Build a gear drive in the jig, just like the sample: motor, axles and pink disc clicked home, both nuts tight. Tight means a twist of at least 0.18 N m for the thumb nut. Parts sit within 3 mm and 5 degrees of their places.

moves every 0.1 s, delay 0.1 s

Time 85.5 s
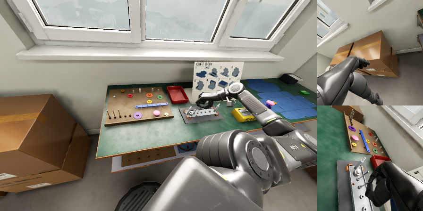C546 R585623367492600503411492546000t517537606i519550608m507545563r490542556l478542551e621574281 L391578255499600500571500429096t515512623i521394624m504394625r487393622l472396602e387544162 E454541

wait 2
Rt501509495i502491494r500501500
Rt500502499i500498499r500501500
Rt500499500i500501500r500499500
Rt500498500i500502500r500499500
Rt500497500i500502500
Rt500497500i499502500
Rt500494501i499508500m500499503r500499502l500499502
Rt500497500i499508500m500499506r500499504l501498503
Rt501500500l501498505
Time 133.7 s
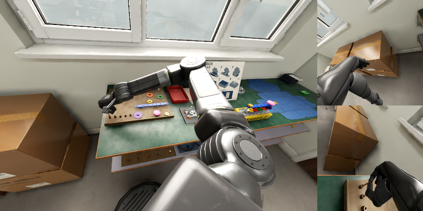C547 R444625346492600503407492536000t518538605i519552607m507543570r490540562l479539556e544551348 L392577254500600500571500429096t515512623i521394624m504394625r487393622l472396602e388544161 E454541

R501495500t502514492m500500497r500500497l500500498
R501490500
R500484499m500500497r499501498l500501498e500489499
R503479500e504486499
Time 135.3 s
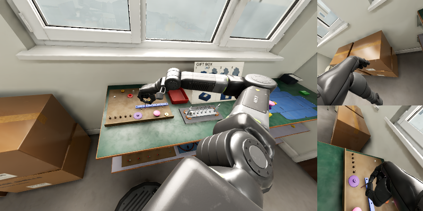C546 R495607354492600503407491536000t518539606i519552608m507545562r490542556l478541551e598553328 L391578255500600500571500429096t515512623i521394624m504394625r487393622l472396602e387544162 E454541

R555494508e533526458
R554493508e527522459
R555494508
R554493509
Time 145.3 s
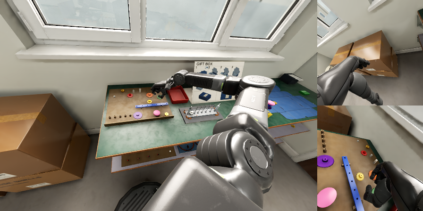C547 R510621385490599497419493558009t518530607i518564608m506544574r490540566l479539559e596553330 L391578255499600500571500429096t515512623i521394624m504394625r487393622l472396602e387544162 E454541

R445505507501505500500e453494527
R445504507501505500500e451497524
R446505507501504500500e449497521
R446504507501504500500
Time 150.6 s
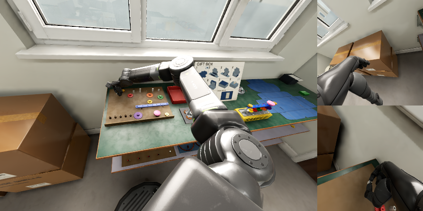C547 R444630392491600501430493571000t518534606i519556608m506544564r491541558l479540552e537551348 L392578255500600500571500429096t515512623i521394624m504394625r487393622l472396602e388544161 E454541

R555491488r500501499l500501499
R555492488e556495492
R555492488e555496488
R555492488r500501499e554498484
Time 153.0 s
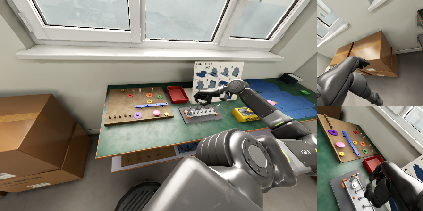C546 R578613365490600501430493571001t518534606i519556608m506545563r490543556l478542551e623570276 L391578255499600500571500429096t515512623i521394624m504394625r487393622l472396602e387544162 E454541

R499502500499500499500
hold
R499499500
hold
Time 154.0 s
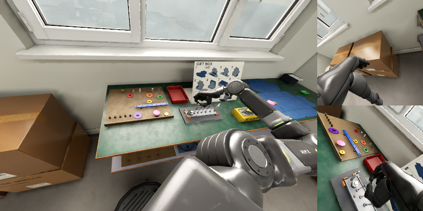C546 R578614365491600500430494571001t518534606i519556608m506545563r490543556l478542551e623569276 L391578255499600500571500429096t515512623i521394624m504394625r487393622l472396602e387544162 E454541

R499500499
R499503499
R499505499
R499505499
R499505499
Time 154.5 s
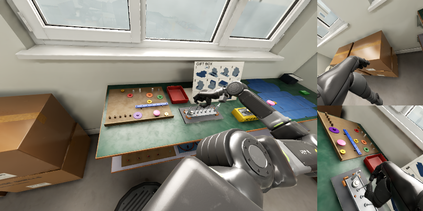C546 R578616365491600500430494571001t518534606i519556608m506545563r490543556l478542551e623570276 L391578255499600500571500429096t515512623i521394624m504394625r487393622l472396602e387544162 E454541

R499504499
R499504499
R499504500
R499503500
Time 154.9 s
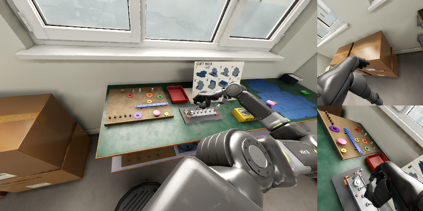C546 R578618364491600500430494571001t518534606i519556608m506545563r490543556l478542551e623570275 L391578255499600500571500429096t515512623i521394624m504394625r487393622l472396602e387544162 E454541

R500502500
hold
hold
hold
R499513500
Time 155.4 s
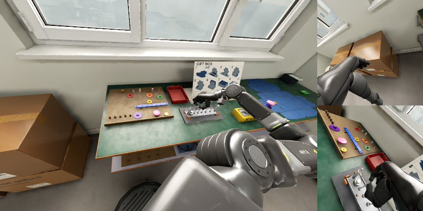C546 R578619364491600500430494571001t518534606i519556608m506545563r490543556l478542551e623571275 L391578255499600500571500429096t515512623i521394624m504394625r487393622l472396602e387544162 E454541

R498526500e497511500
R498531500 Le500501501
R499528499
R499520499
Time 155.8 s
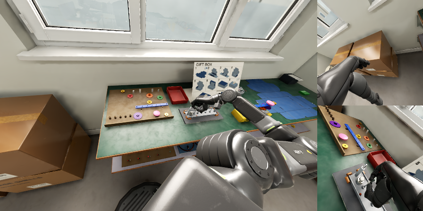C546 R577628365491600500430494571001t518534606i519556608m506545563r490543556l478542551e622575276 L391578255499600500571500429096t515512623i521394624m504394625r487393622l472396602e387544162 E454541

R499510500
hold
hold
R499499500
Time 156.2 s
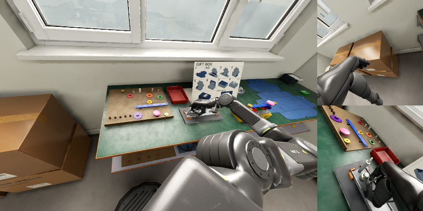C546 R578634364491600500430494571001t518535606i519556608m506545563r490543556l478542551e621576276 L391578255499600500571500429096t515512623i521394624m504394625r487393622l472396602e387545162 E454541

hold
Rt500504498i501495497
Rt500501499i500498499
Rt500499500i500501500
Rt500498500
Ri500502500
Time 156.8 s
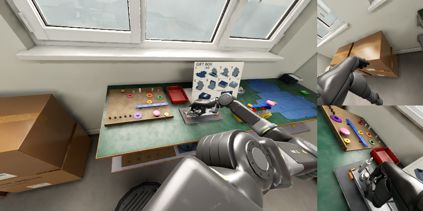C546 R578634364491600500430494571002t518534606i518557608m506545563r490543556l478542551e621576276 L391578255499600500571500429096t515512623i521394624m504394625r487393622l472396602e387545162 E454541

Rt500497500i500502500
Rt500496500i499506499m500500502r500499501l500499501
Rt500497500m500499506r500497503
Rt500500501r500498506l500498505
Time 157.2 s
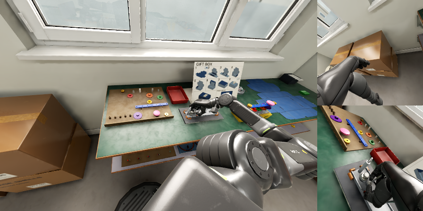C546 R578634364491600500430494571006t518531606i518559608m506545563r490543556l478542551e621576276 L391578255499600500571500429096t515512623i521394624m504394625r487393622l472396602e387545162 E454541

Rt500501500i500501500m500500506l501499504
R499497500m500500506l501498504
R499488500r500500502l501500504
R499477500m500500502r500500502l500500504
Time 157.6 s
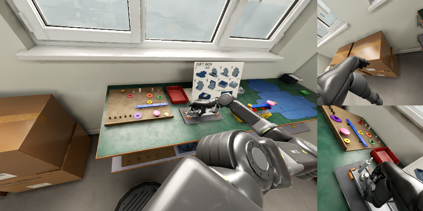C546 R578634364491600500430494571009t518530606i518564607m506544571r490540562l479539556e621576276 L391578255499600500571500429096t515512623i521394624m504394625r487393622l472396602e387545162 E454541

R499468500m500500501r500500502
R497461501m500500501r500500502
R489462509r500500502
R480467519500501500500r500500502e499491523
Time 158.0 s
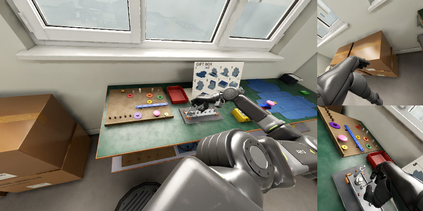C546 R578624364491600500430494571009t518530606i518564608m506544573r490540564l478539559e623572276 L391578255499600500571500429096t515512623i521394624m504394625r487393622l472396602e387545162 E454541

R471482529e496493535
R465497534501502500500e492492541
R462507536e488492544 Le500500500
R463510536501502500500e485493543
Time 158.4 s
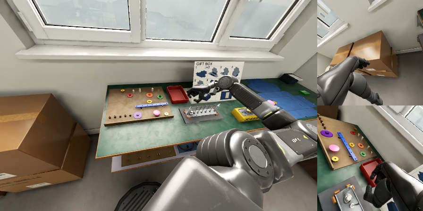C546 R569613373491600500431494572009t518530606i518564608m506543574r490540566l478539560e621567289 L391577255499600500571500429096t515512623i521394624m504394625r487393622l472396602e387545162 E454541

R463511536501502501500
R463512535501502501500
R463511535501502500500
R464511535501502500500
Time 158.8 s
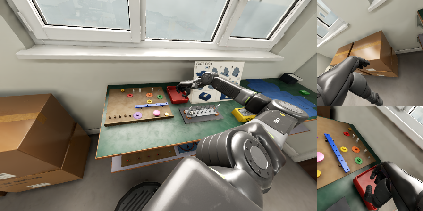C547 R554618388491600501433493573009t518530606i518564608m506543574r490540566l478539560e614563308 L391578255499600500571500429096t515512623i521394624m504394625r487393622l472396602e387544162 E454541

R464511535501502500500
R464512535501502500500
R464512535502502500500
R464512535502502500500
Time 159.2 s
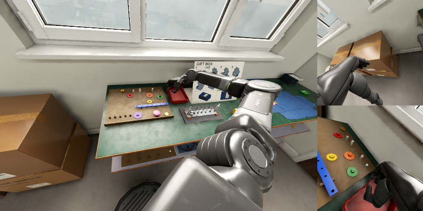C547 R537623405490600501435493575009t518530606i518564608m506543574r490540566l478539560e600555326 L391578255499600500571500429096t515512623i521394624m504394625r487393622l472396602e387544162 E454541

R466514533501502500500
R470515530501502500500
R478517522
R486516513
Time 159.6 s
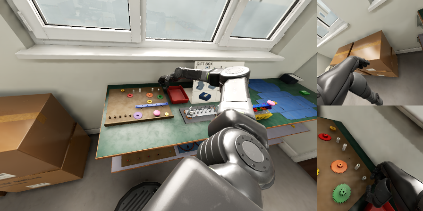C547 R522629419490600502436492577009t518530606i518564608m506543574r490540566l478539560e581553339 L391578255500600500571500429096t515512623i521394624m504394625r487393622l472396602e388544161 E454541

R494510506
hold
hold
R501499499
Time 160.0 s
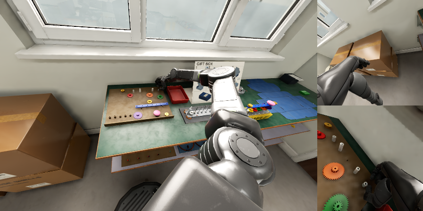C547 R518634423490599503437492577009t518530606i518564608m506543574r490540566l478539560e574556342 L391578255500600500571500429096t515512623i521394624m504394625r487393622l472396602e388544161 E454541

hold
hold
hold
hold
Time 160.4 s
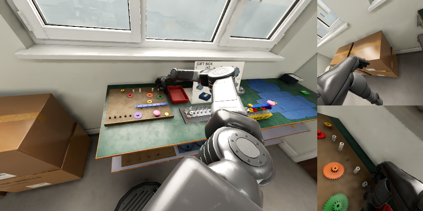C547 R519634423490599503437492577009t518530606i518564608m506543574r490540566l478539560e574556342 L391578255500600500571500429096t515512623i521394624m504394625r487393622l472396602e388544161 E454541

R501497499
R501497498
R501497498
hold
hold
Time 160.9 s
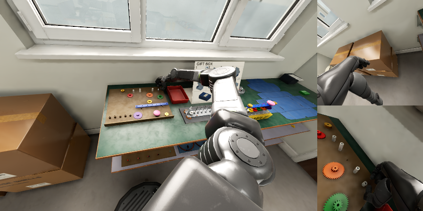C547 R519634423490599503437492577009t518530606i518564608m506543574r490540566l478539560e575556342 L391578255500600500571500429096t515512623i521394624m504394625r487393622l472396602e388544161 E454541

R498504496
R496509494500501500500
R497511495
R499509497
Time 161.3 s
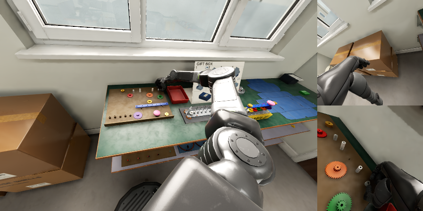C547 R518637422490599503438492578009t518530606i518564608m506543574r490540566l478539560e574556342 L391578255500600500571500429096t515512623i521394624m504394625r487393622l472396602e388544161 E454541

R500505499
hold
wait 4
R500499498
hold
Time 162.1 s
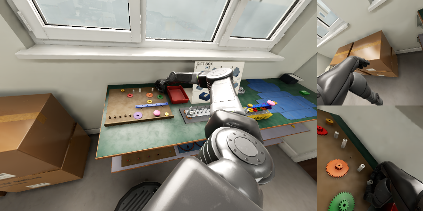C547 R518639422490599503438492578009t518530606i518564608m506543574r490540566l478539560e573558343 L391578255500600500571500429096t515512623i521394624m504394625r487393622l472396602e388544161 E454541

Rt500500501
R500499499
hold
Rt500502500i500498500
Rt500505500i500495500
hold
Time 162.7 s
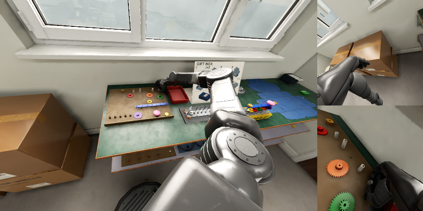C547 R518639421490599503438492578007t518531606i518563608m506543574r490540566l478539560e573558343 L391578255500600500571500429096t515512623i521394624m504394625r487393622l472396602e388544162 E454541

Ri501495500
Ri501495500
Rt500499500i500498500
Rt500499499i500499499
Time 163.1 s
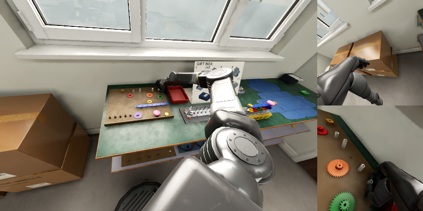C547 R518639421490599503438492578001t517535606i519558608m506543574r490540566l478539560e573558343 L391578255500600500571500429096t515512623i521394624m504394625r487393622l472396602e388544162 E454541

Rt500502498i500497497m500500497r500500497l501500498
Rt501504498i501495497
R500498499i501496498m500500497r500500497l501500497
R500496499t501505498i501495498m500500497r500500497l501500497
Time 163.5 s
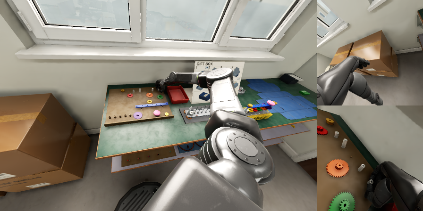C547 R518639421490599503438492578001t517534605i519557607m506544572r490540564l479539558e573558343 L391578255500600500571500429096t515512623i521394624m504394625r487393622l472396602e388544161 E454541

R500493499m500500497r500500497
R500490499t501506498m500500497r500500497l500500498
R500487499m500500497r500500497l500500498
R502485497
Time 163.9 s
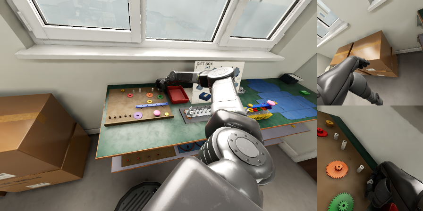C547 R518637421490599503438492578000t518535606i519557607m506544568r491540560l479539555e574557342 L391578255500600500571500429096t515512623i521394624m504394625r487393622l472396602e388544161 E454541

R510478491500499500500i501494498m500500497r500501497l500501498
R521473482500498500500
R531475474500497500500m500500497l500501498
R536480469500497501500
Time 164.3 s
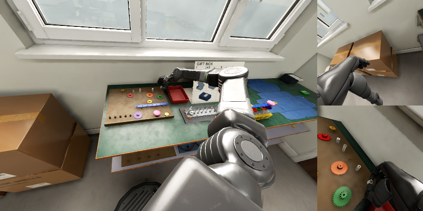C547 R524628416490599503436491577000t518535606i519557608m506544565r491541557l479540553e582553339 L391578255500600500571500429096t515512623i521394624m504394625r487393622l472396602e388544161 E454541

R539484467500497501500m500501498r499501499l500501499
R540486467499496500500
R539487468499496500500
R539488467499496500500r500502499
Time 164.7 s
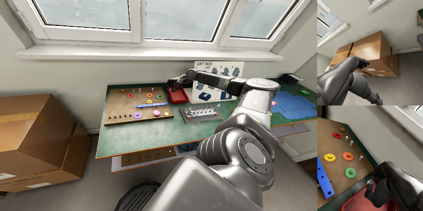C547 R538623405490599503433491574001t518535606i519556608m506544563r490541556l478541551e601555325 L391578255500600500571500429096t515512623i521394624m504394625r487393622l472396602e387544162 E454541

R539488466500496500500e530513460
R539487466500495500500e527515458
R539487468499495500500e522514460
R539487468499496500500e520512460
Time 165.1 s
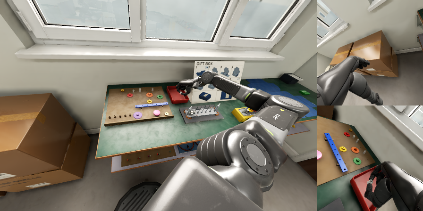C547 R556617390489599502429491569001t518535606i519556608m506545562r490543556l478542551e614560308 L391577255500600500571500429096t515512623i521394624m504394625r487393622l472396602e387544162 E454541

R539488468499496500500
R539487467500496500500
R538489468500496499500
R537492469499497499500
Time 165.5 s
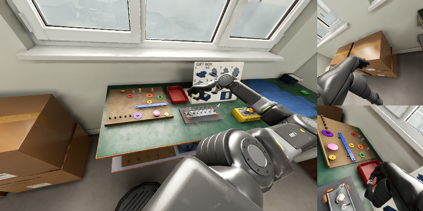C546 R570614378489599502426491566001t518535606i519556608m506545562r490543556l478542551e621565291 L391578255500600500571500429096t515512623i521394624m504394625r487393622l472396602e387545162 E454541

R530499475499498500500
R522506482499498500500e502508481
R511507491
R503505497
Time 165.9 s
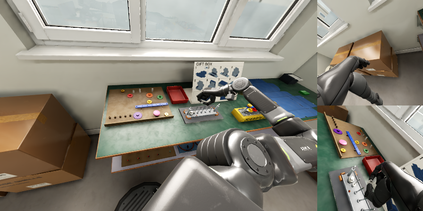C546 R583613367489599501423491563001t518535606i519556608m506545562r490543556l478542551e623567278 L391578255499600500571500429096t515512623i521394624m504394625r487393622l472396602e387544162 E454541

R500502500
hold
hold
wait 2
R498499500
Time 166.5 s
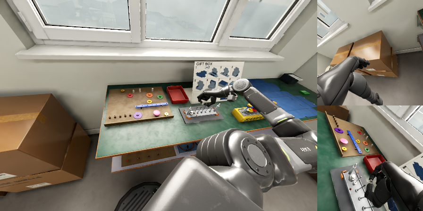C546 R585614366490599501423492563001t518535606i519556608m506545562r490543556l478542551e623568277 L391578255499600500571500429096t515512623i521394624m504394625r487393622l472396602e387544162 E454541

R498500501
R498500501
hold
hold
hold
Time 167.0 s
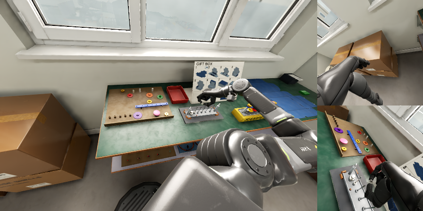C546 R585615367490599501423492563001t518535606i519556608m506545562r490543556l478542551e623568278 L391578255499600500571500429096t515512623i521394624m504394625r487393622l472396602e387544162 E454541

R499501499
R500503498
R500504497
R500504497
R500504497
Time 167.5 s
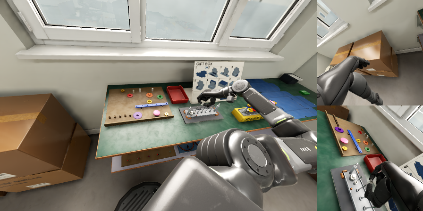C546 R585616366490599501423492563001t518535606i519556608m506545562r490543556l478542551e623568277 L391578255499600500571500429096t515512623i521394624m504394625r487393622l472396602e387544162 E454541

R499504498
R499504499
R499504500
hold
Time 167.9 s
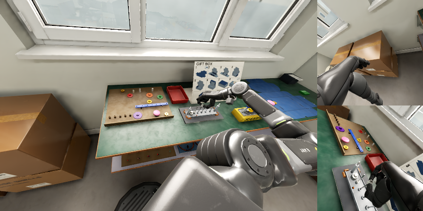C546 R585618365490599501423492563001t518535606i519556608m506545562r490543556l478542551e623569276 L391578255499600500571500429096t515512623i521394624m504394625r487393622l472396602e387544162 E454541

R499501500
R499500500
hold
hold
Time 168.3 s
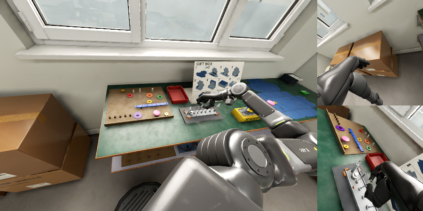C546 R585619365490599501423492563001t518535606i519556608m506545562r490543556l478542551e623569276 L391578255499600500571500429096t515512623i521394624m504394625r487393622l472396602e387544162 E454541

R499513500
R499526501
R499531501
R499527501
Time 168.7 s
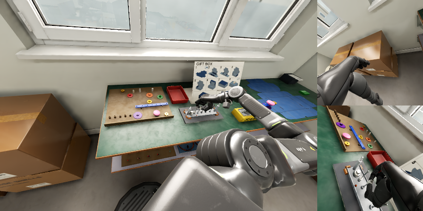C546 R585625365490599500423492563001t518535606i519556608m506545562r490543556l478542551e623571277 L391578255499600500571500429096t515512623i521394624m504394625r487393622l472396602e387544162 E454541

R499519500
R499510500
hold
R499500500
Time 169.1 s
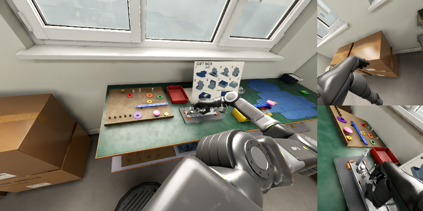C546 R585634366490599501423492563001t518535606i519556608m506545562r490543556l478542551e622574278 L391578255499600500571500429096t515512623i521394624m504394625r487393622l472396602e387544162 E454541

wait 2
Rt501504498i501496497
Rt500501499i500498499
Rt500499500i500501500
Rt500499500
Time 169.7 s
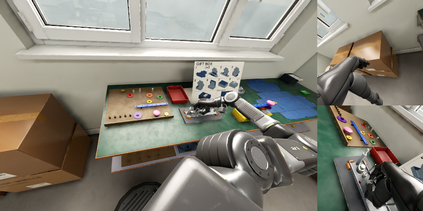C546 R585634366490599501423492563001t518535606i519556608m506545562r490543556l478542551e622574278 L391578255499600500571500429096t515512623i521394624m504394625r487393622l472396602e387544162 E454541

Rt500498500i500502500
Rt500497500i500503500
Rt500495501i499505500
Rt500497500i499505500m500499502r500499502l500499502
